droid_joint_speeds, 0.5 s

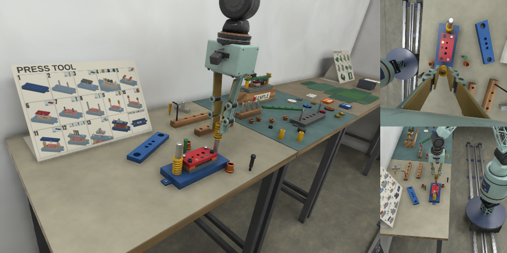R joints 6 23 120 0 37 -70, 642 -64 991, -1 0 -100, 90 -43 -1, 26. Torso joints 73. Base. Camera 491 623 1292, 31 -85 -42, -92 -38 10

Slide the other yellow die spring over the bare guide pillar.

[0.00, 0.13, 0.08, 0.00, -0.21, 0.00, 0.90, 0.000, 0.000, 0.000, 0.000]
